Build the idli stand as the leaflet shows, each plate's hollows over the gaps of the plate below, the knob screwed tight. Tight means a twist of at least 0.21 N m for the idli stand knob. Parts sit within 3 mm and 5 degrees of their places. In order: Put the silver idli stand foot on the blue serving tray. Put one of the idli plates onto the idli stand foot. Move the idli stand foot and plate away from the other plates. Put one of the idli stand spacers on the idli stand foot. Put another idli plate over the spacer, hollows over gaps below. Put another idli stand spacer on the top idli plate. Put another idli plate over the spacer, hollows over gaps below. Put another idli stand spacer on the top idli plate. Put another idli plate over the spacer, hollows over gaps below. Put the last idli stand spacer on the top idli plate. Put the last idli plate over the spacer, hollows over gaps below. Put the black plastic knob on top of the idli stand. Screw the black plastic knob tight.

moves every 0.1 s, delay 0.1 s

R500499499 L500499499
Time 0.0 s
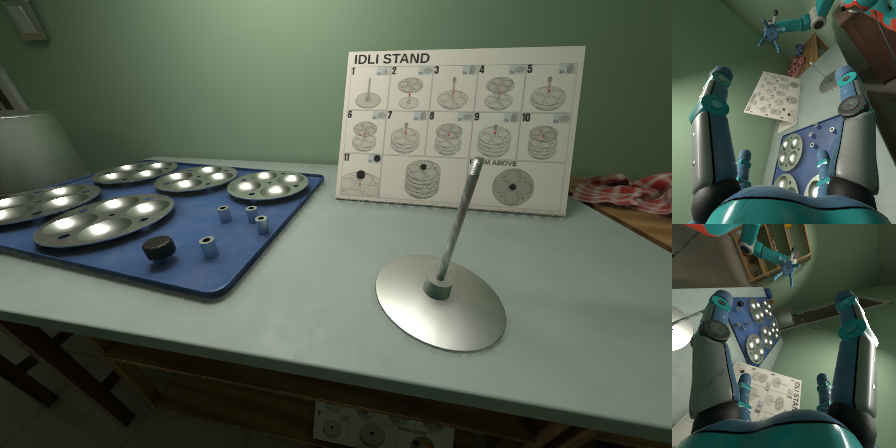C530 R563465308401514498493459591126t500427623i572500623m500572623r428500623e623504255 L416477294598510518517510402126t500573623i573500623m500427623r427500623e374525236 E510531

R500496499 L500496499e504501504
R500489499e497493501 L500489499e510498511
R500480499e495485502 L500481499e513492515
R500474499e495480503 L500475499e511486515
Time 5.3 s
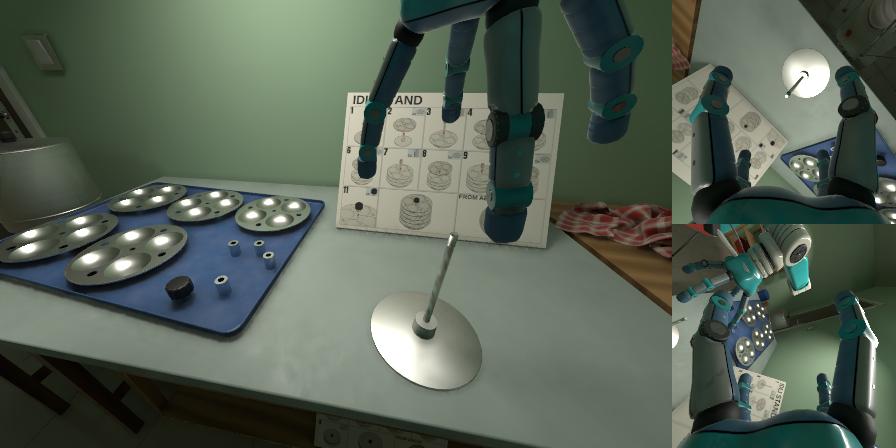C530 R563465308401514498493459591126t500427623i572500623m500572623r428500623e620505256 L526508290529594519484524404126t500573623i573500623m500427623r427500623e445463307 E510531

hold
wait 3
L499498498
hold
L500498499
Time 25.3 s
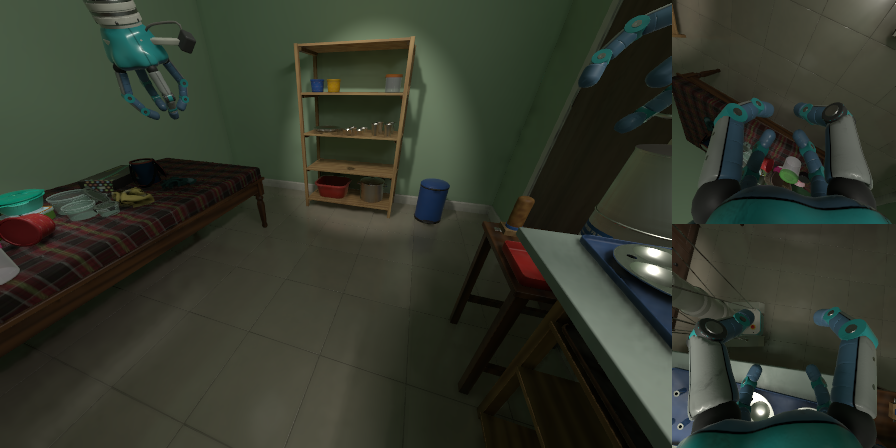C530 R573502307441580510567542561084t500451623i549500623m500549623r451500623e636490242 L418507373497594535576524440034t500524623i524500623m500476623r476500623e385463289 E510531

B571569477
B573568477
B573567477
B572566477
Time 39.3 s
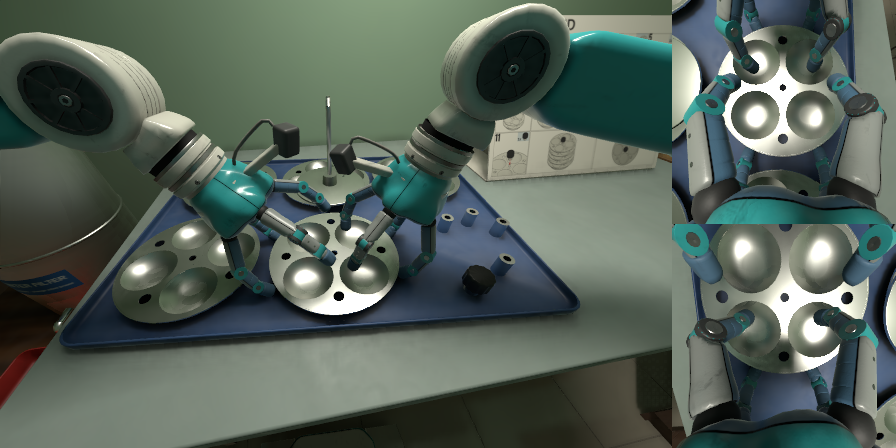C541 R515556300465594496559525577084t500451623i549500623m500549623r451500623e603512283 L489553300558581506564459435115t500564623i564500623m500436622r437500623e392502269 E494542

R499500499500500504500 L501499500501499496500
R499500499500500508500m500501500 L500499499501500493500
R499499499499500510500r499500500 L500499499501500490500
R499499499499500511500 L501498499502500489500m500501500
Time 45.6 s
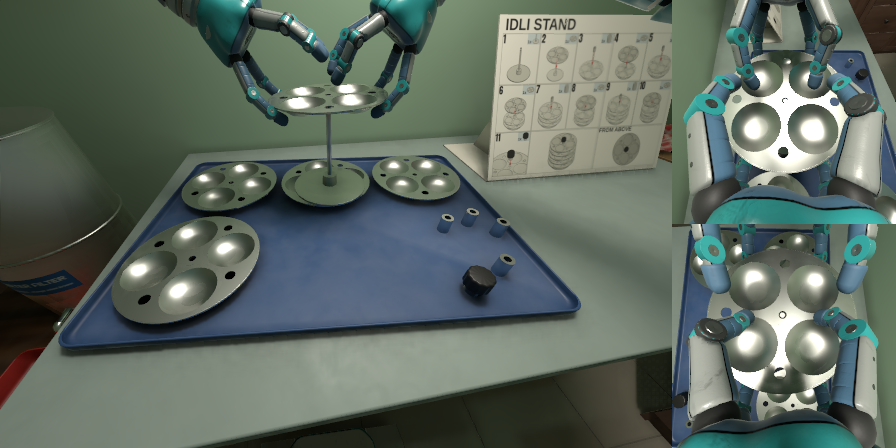C541 R510518344441580494550542576085t500451623i549500623m500549623r451500623e592492298 L489515344578561508551444434115t500564623i564500623m500436623r436500623e404488281 E494542

L500501499m500501501
Rr501500500
Rr501500500
Rr499500500
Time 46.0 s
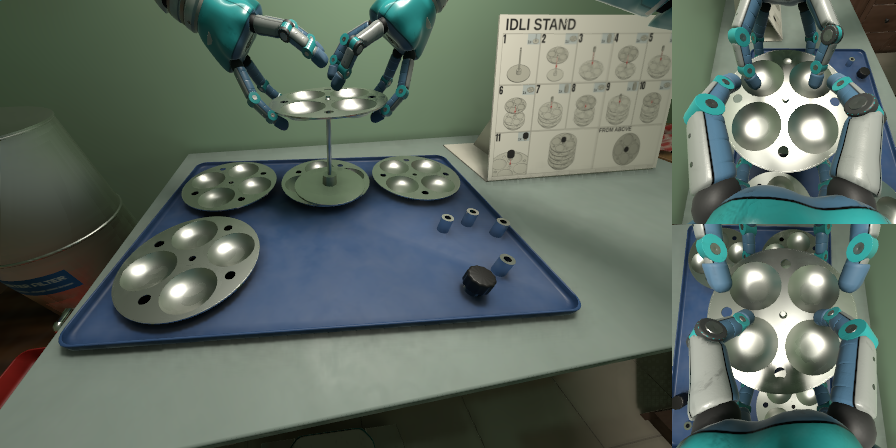C541 R509520344441580494550542576085t500451623i549500623m500549623r451500623e592493298 L489516344578561508551444434115t500564623i564500623m500436624r436500623e404488281 E494542

Rr499500500 Lm500501500r502500500
Rr499500500
Rr501500500
Rr501500500
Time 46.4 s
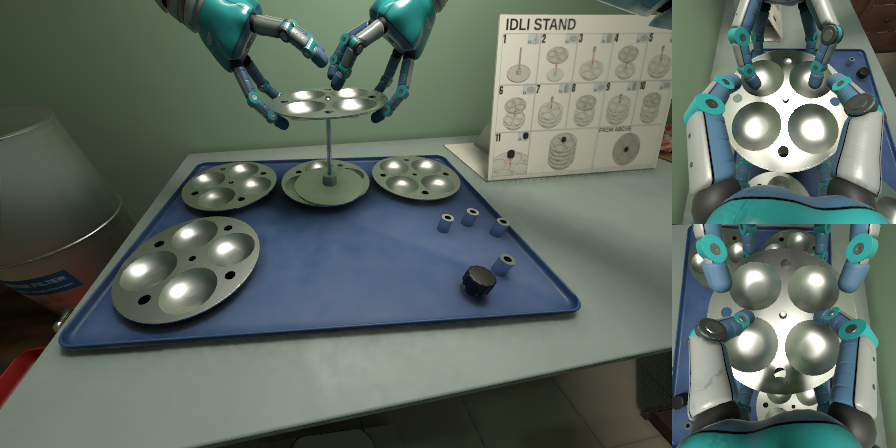C541 R509520344441580494550542576085t500451623i549500623m500549623r450500623e592493298 L489516344578561508551444434114t500564623i564500623m500437624r437500623e404488281 E494542

R500500499 L501500499r501500500
R500509499 L501509499
R500520499 L500520499
R500528500 L500528499
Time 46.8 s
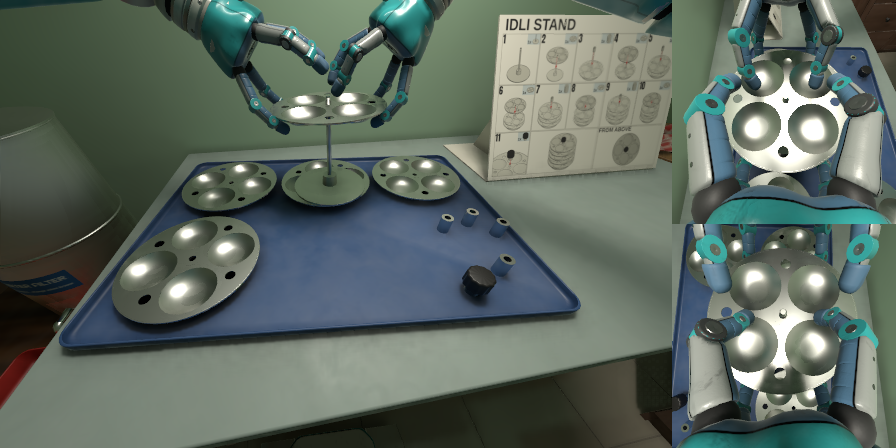C541 R510523344441580494550542576085t500451623i549500623m500549623r450500623e592494297 L489519344578562508551444434114t500564623i564500623m500437623r437500623e405489281 E494542

R500531500e500512495 L500531499
R500531499r501500500 L501531499
R501532499 L501531499m500500499r500500501
R500531499 L500530499r500500501
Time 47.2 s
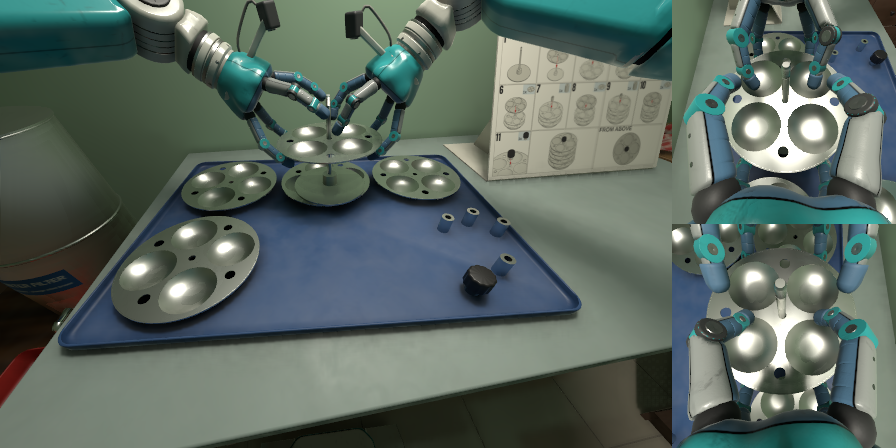C541 R509536344440580494550543576085t500451623i549500623m500549623r450500623e591499295 L489533344578562508551444434115t500564623i564500623m500436623r437500623e407496279 E494542

R500529499 L500529499r501500500
R500522499 L500522499r501500500
R500515499 L501514499m500500501
R500508499 L500509499
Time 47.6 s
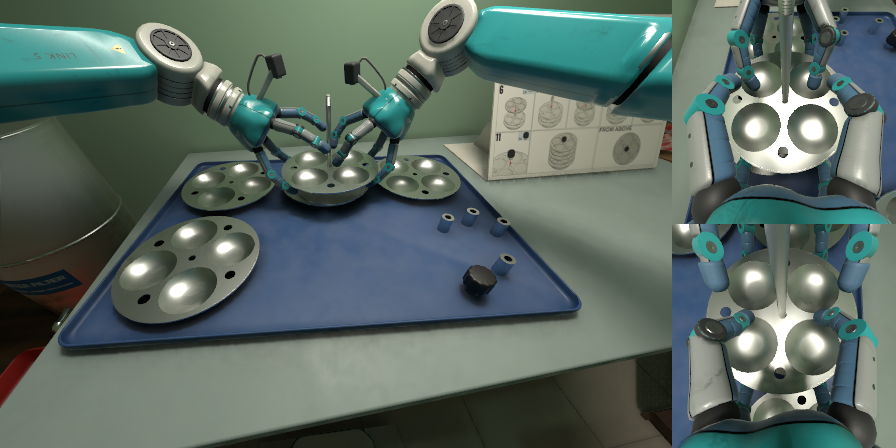C541 R509548344440580494550543576085t500451623i549500623m500549623r451500623e589505293 L489545344578562508550444434115t500564623i564500623m500436622r436500623e410502278 E494542

R501505499r502500500 L500506499
R504502500 L497502499
R507500500r501500500 L493500499
R510499500r499500500 L490500499
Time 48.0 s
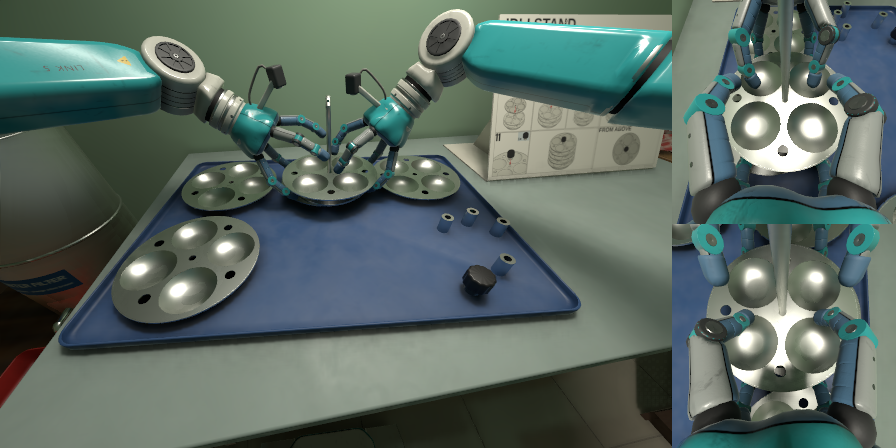C541 R510551344440580494550542576084t500451623i549500623m500549623r452500623e589506292 L488547344578562508551444434114t500564623i564500623m500437624r438500624e411503277 E494542

R511498500 L488500498
R511498500m500501500 L488499497
R511497501 L488497498m500497499
R512494500 L488495498
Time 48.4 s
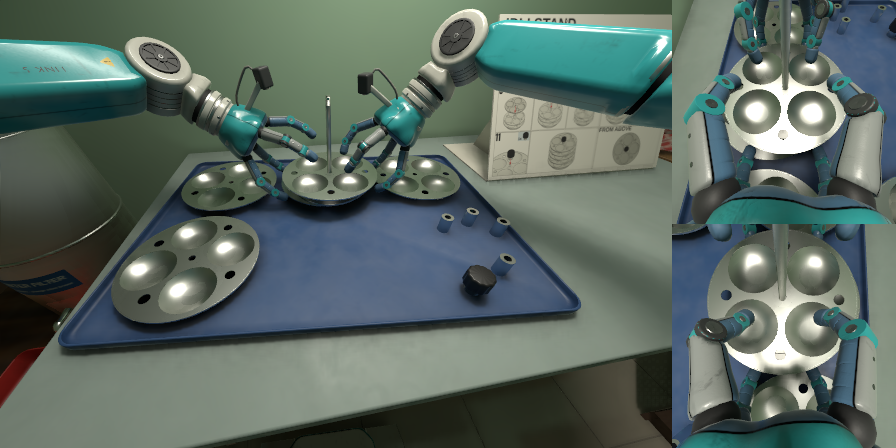C541 R515551344440580494550542576084t500451623i549500623m500549623r451500623e592506291 L483547343578562508551445434113t500564623i564500623m500438624r437500624e408503276 E494542

R512492500 L488492498
R508494500 Lm500500499
L498496499m500501500
hold
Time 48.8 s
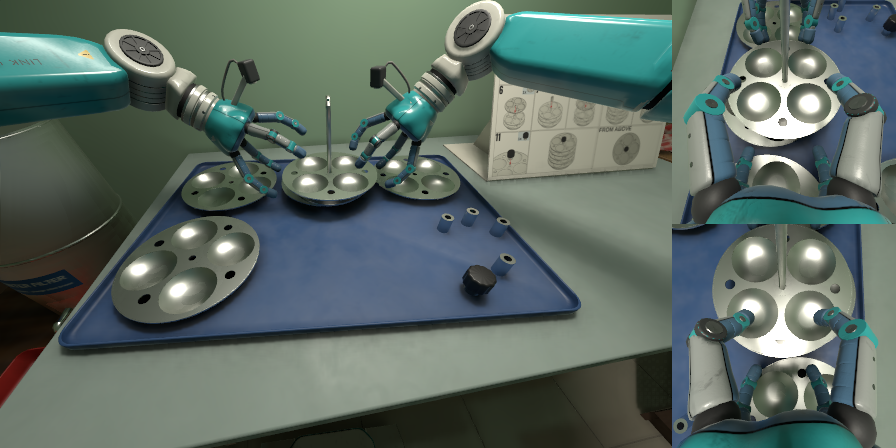C541 R519549345441580494550542576084t500451623i549500623m500549623r451500623e595505291 L479545343578562508551445434115t500564623i564500623m500436623r437500623e404503275 E494542

hold
R503490499503498498500t500504500i496500500m500496500r505500500 L494492499
R507482499505496496500t500512500i488500500m500488500r512500500 L488485498
R507477499507496494500t500512500i488500500m500488500r512500500 L486480496
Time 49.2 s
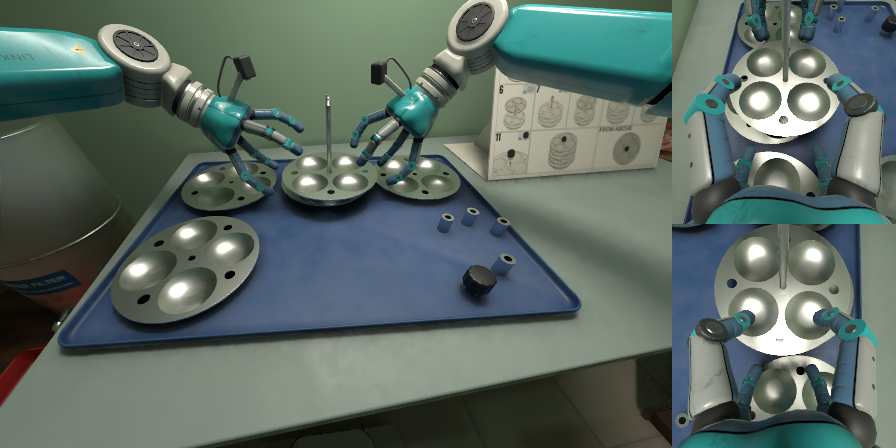C541 R520546345442581495549539578080t500453623i547500623m500547623r453500623e596505291 L477543343578562509551445434114t500564623i564500623m500437623r437500623e403502275 E494542

R504474498507496493500t500512500i488500500m500488500r512500500 L486477492
R498469497509494492500t500512500i488500500m500488500r512500500 L486471486
R492465496510493491500t500504499i495500499m500494499r505500499 L486467480
R489463495510494490500t500516494i477500492m500477492r523500492e495473513 L486462478
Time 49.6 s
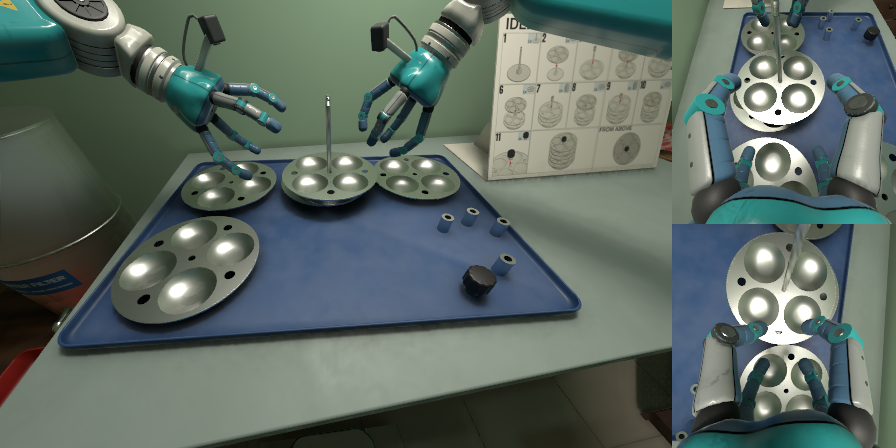C541 R521535344452587502546524586050t500469623i532500623m500532623r468500623e599498293 L471533339578562509551445434114t500564623i564500623m500437623r437500623e395498272 E494542

R488462495510494490500t500503500i495500500m500495500r505500500 L487458478
R486463495511493490500t500500501i499500501m500499501r500500501 L488455480
R483464494511493490500t500510496i485500494m500485494r515500494 L489455481
R480466493510493490500t500499501i503500501m500503501r497500501 L489456480
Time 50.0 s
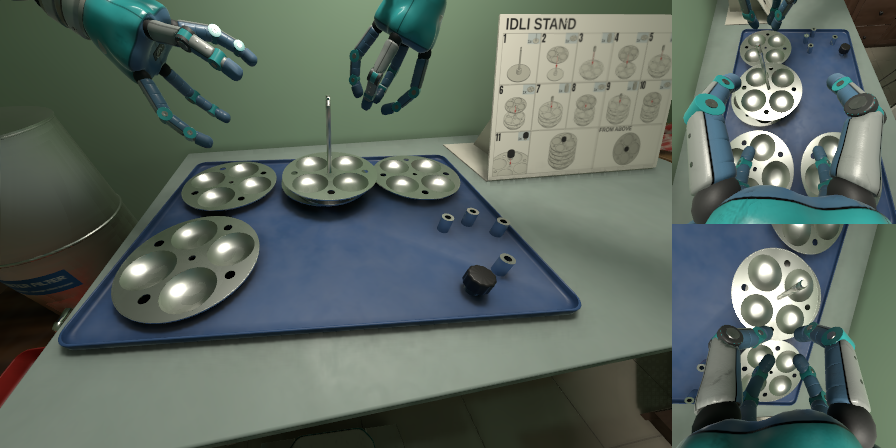C541 R515520343465593512539503592036t500474622i524500622m500524622r476500622e595487299 L466515330578562509551445434114t500564623i564500623m500437623r437500623e384490267 E494542

R479471492510493490500r495500502 L488459479e482477489
R477480492511493490500r490500504 L486469476
R476490492510494490500t500497501i505500502 L485480475
R480498493507495493500m500502501 L487491479
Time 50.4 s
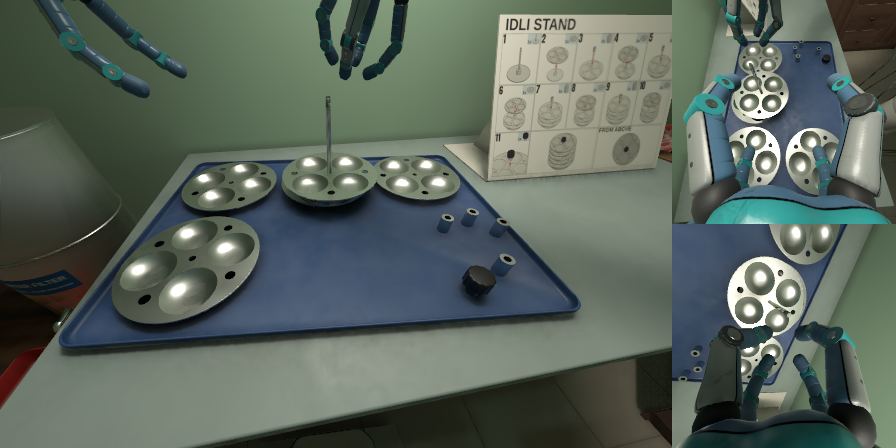C541 R506510340477594524529483594038t500474623i525500622m500525622r475500623e586477303 L460500320578562509551445434114t500564623i564500623m500437623r437500623e375481262 E494542

R486502495505497496500 L491496485
R494502497503499498500 L497498492
hold
hold
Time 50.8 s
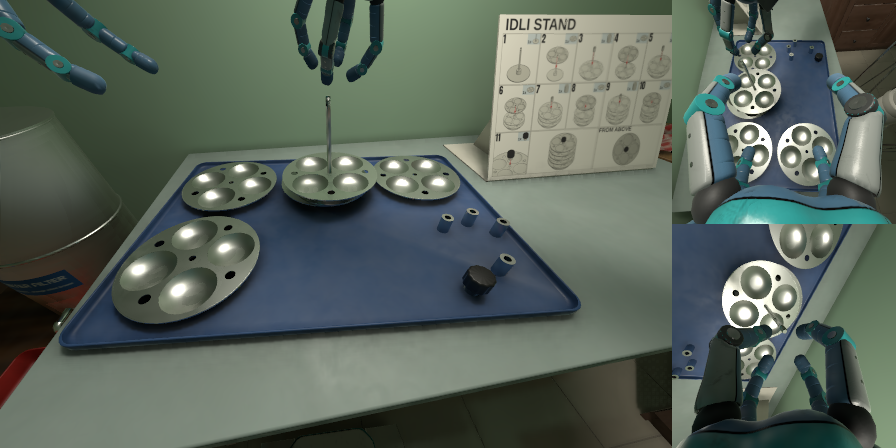C541 R501511339482594529524475594040t500473623i527500623m500527623r474500623e579476304 L457498315578562509551445434114t500564623i564500623m500437623r437500623e371479256 E494542

hold
hold
R498511502t500505500i495500500m500495500r504500500
R496522504499499500500
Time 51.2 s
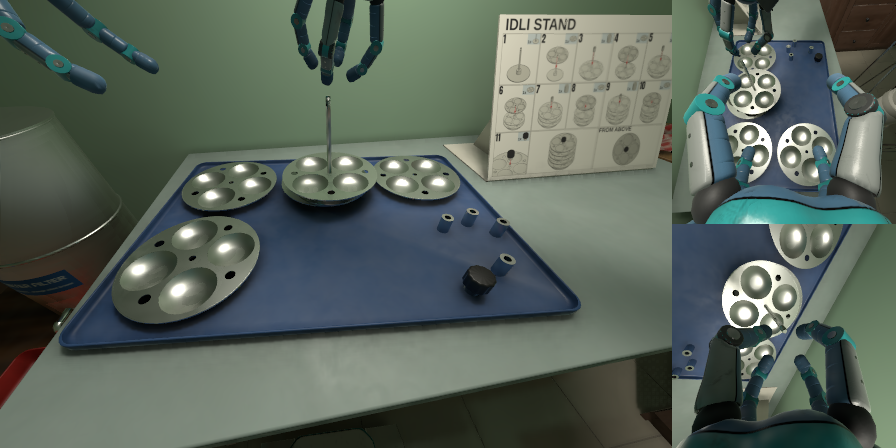C541 R501511339481594529524475594039t500474623i527500623m500527623r474500623e579475304 L457498315578562508551445434114t500564623i564500623m500437623r437500623e371479256 E494542

R496524505t500505500i495500500m500495500r505500500
R496520505500500500500t500505500i494500500m500494500r505500500
R497513503t500505500i495500500m500495500r505500500
R498505501t500505500i494500500m500494500r505500500
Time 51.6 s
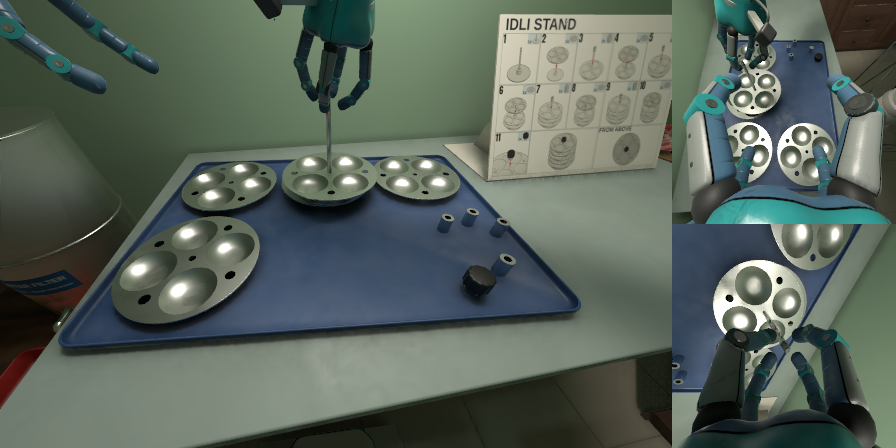C541 R499521341482594528523476594026t500481623i520500623m500520623r479500623e577481304 L457498315578562508551445434114t500564623i564500623m500437623r437500623e371479256 E494542

R500501500t500505500i494500500m500494500r505500500
Rt500505500i494500500m500494500r505500500
Rt500505500i494500500m500494500r505500500
Rt500505500i494500499m500494499r505500500
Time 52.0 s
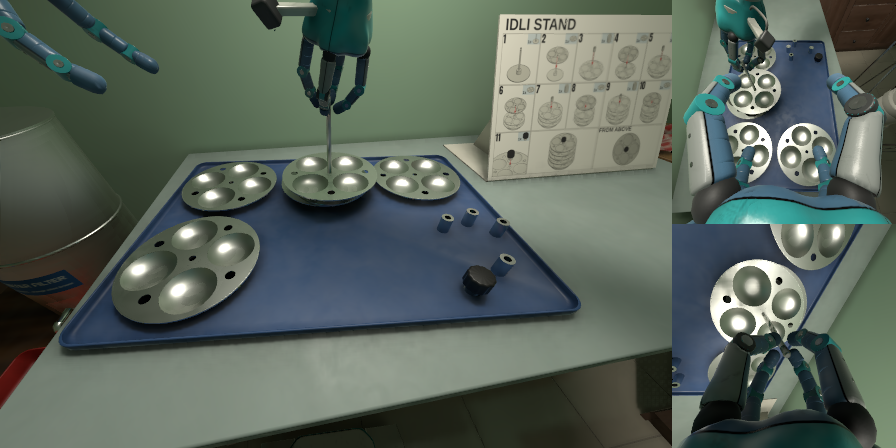C541 R499522342481594528523476594013t500487623i514500624m500514624r485500623e577481303 L457498315578562508551445434114t500564623i564500623m500437623r437500623e371479256 E494542

Rt500505500i494500499m500494499r505500500
Rt500505500i494500500m500494500r505500500
R500497499t500502500i495500500m500499500r506500500
R500492498t500504498i495500497m500493496r506500497
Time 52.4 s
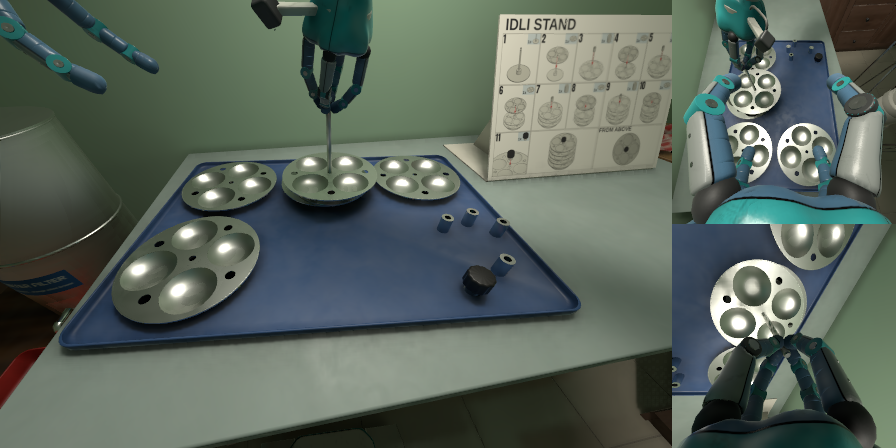C541 R499522342481594528523476594005t500491624i508500624m500510625r489500624e577481303 L457498315578562508551445434114t500564623i564500623m500437623r437500623e371479256 E494542

R500486495t500511493i485500490m500483489r516500490
R502483485500503500500t500516489i477500482m500475482r524500482
R504484472501505500500t500517488i476500481m500474481r525500481e507493501
R506488461501507500500t500516489i477500482r524500482
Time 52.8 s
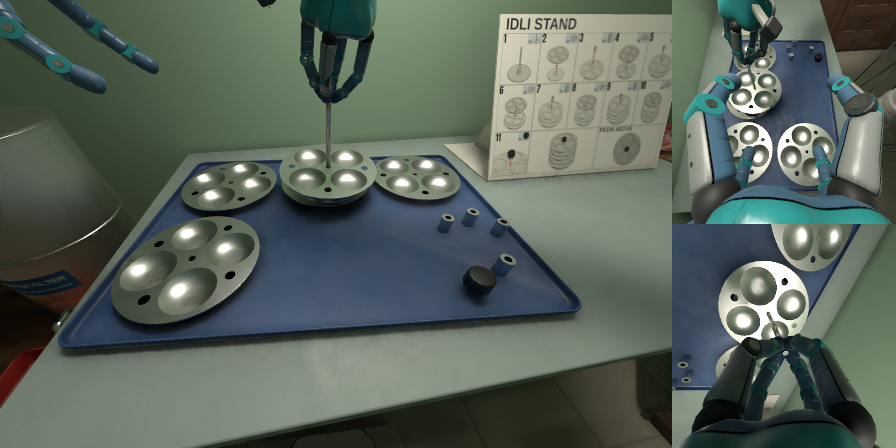C541 R500518337482594529526477594002t500493622i506500623m500508623r491500623e578480303 L457499315578561508550445434114t500564623i564500623m500437623r437500623e371479256 E494542

R507494454500508500500
R507497451500509500500i478500483
R507498452500509500500e502504499
R507498452500509500500e502490502
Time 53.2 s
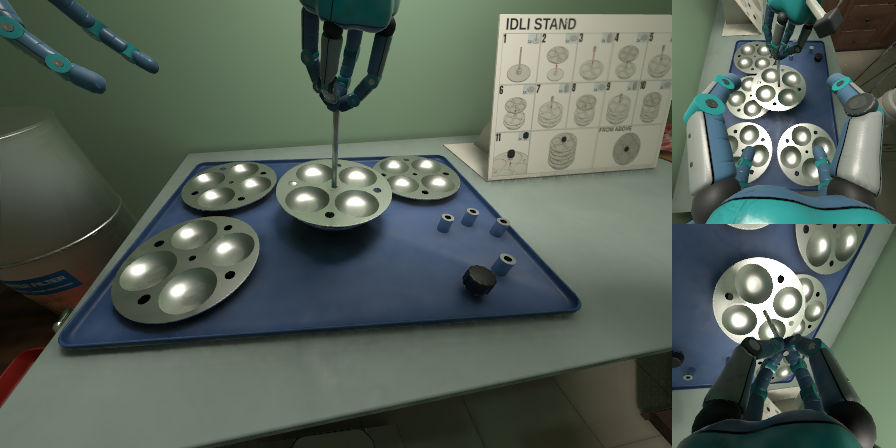C541 R503516318486594531537476590001t500493622i506500622m500508623r491500623e581481303 L457498315578562508550445434114t500564623i564500623m500437623r437500623e371479256 E494542

R508498452500509500500e499478504
R507498452500509500500e494477504
R506501456500508500500e490485503
R505510469499506500500e492497501
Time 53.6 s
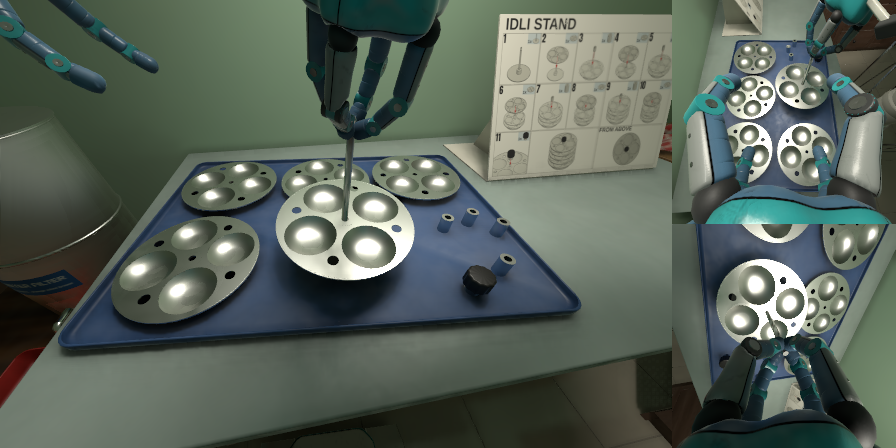C541 R506516298490594533548476584001t500493622i506500622m500508623r491500623e580474304 L457498315578561508550445434114t500564623i564500623m500437623r437500623e371479256 E494542

R503519483499503499500
R501518493r523500484
R500512498
R500506499
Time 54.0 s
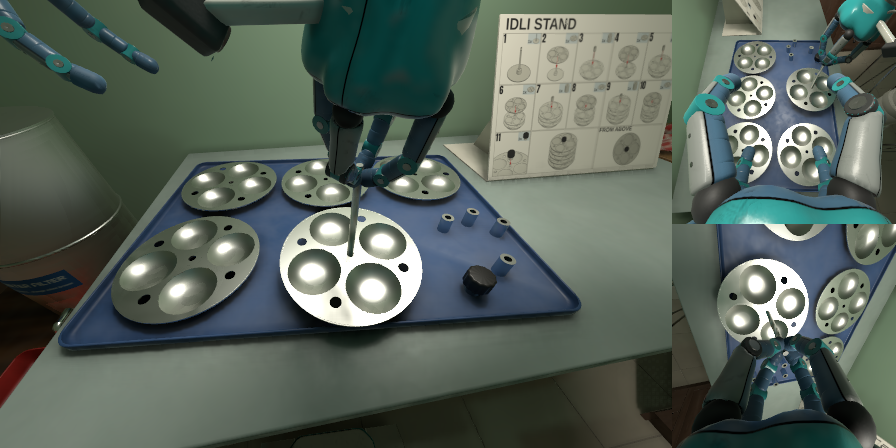C541 R507524292492594533552476582001t500493622i507500622m500508623r492500622e577476304 L457498315578562508551445434114t500564623i564500623m500437623r437500623e371479256 E494542

R500505498
R501505499
R501506499t500515490i476501482m500474481r521501485
hold
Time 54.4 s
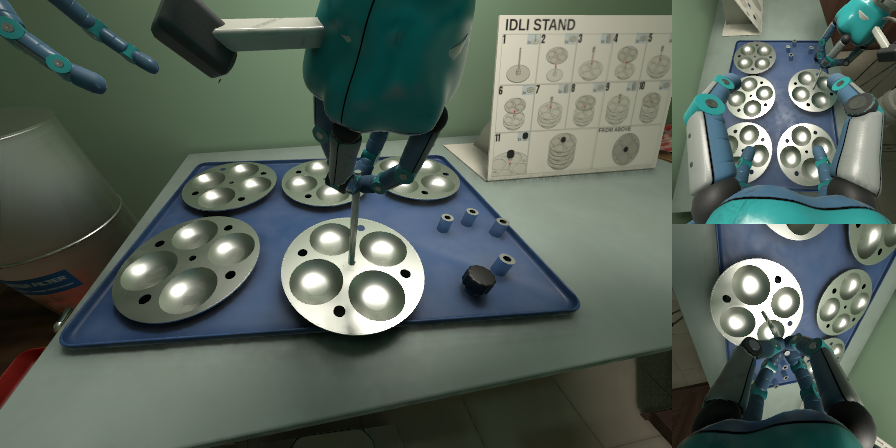C541 R507525292491594533552476582001t500494622i507500623m500508623r493500621e578477304 L457498315578562508551445434114t500564623i564500623m500437623r437500623e371479256 E494542

hold
Ri476501482r520501487 L500499500
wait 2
R500503499t500508496i487501492m500486492r511501495
R500499499t500499500i499500500m500499500r501500500
Rt500499500i501500500m500501500r499500500
Rt500497499i503500499m500502499r498500499
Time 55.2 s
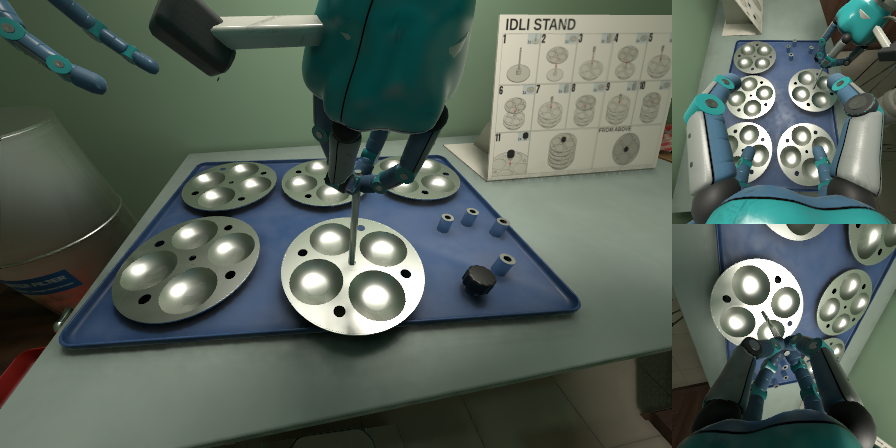C541 R507525292492594533551476582003t500493623i508500623m500509624r492500622e578477304 L457499315578562508551445434114t500564623i564500623m500437623r437500623e371479256 E494542

Rt500497499i503500499m500503499r497500499
R500498500t500491500i509500500m500508499r492500500
R500492500t500487501i514500500m500513499r485500501
R500484499t500489501m500511500r489500501
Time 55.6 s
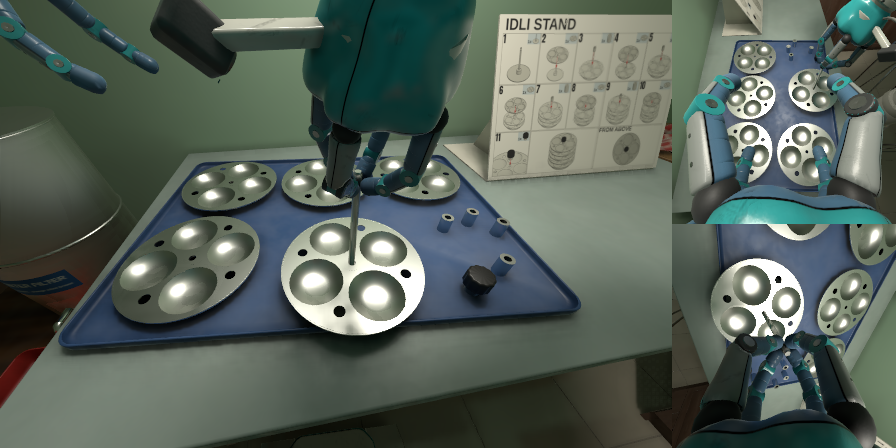C541 R507525292491594532551476582012t500488622i512500622m500513623r488500621e578477304 L457498315578562508551445434114t500564623i564500623m500437623r437500623e371479256 E494542

R500477498i507500501
R500474499m500503501r498500501
R500477499r499500501e499481502
R500483499t500499500e501481502
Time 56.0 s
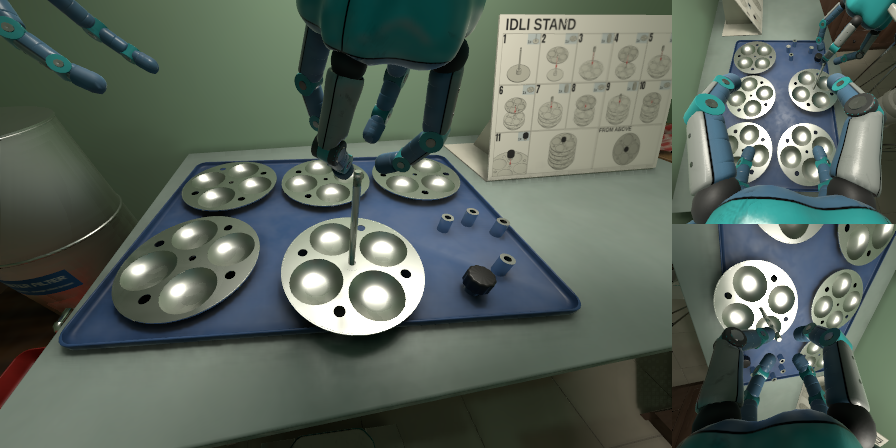C541 R507517292491594533551476582033t500477623i523500623m500524623r477500622e577473305 L457498315578561508551445434114t500564623i564500623m500437623r437500623e371479256 E494542

R500490499
hold
hold
hold
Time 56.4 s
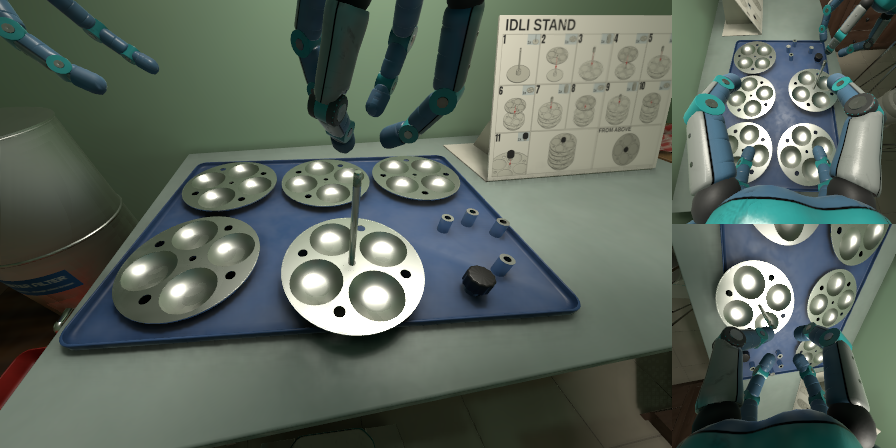C541 R507512292492594533551476582035t500476623i524500624m500524623r476500623e577468305 L457499315578562508551445434114t500564623i564500623m500437623r437500623e371479256 E494542

hold
R509500503t500497500i503500500m500503500r497500500
R519502508500499500500
R529507513500497500500m500502500
R534513515499496500500
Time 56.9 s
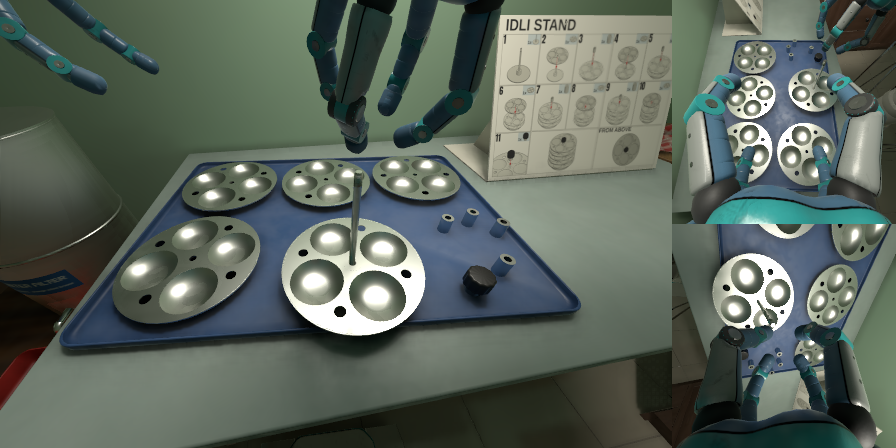C541 R511513293491594533551476583038t500474623i525500624m500526623r475500623e582468305 L457499315578561508550445434114t500564623i564500623m500437623r437500623e371479256 E494542

R534523515499496500500
R532531515499496500500
R531534514499496500500
R530534513500496500500
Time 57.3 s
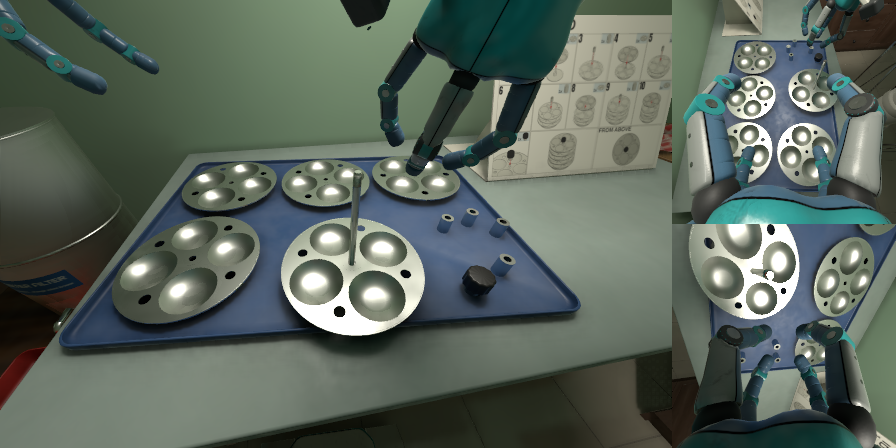C541 R525523300489595531546477586040t500473623i526500624m500527623r474500623e601474299 L457499315578561508550445434114t500564623i564500623m500437623r437500623e371479256 E494542

R531534513500496500500e533508480
R531532514500496499500e532506480
R529527513500497500500e527506480
R525522511499497500500
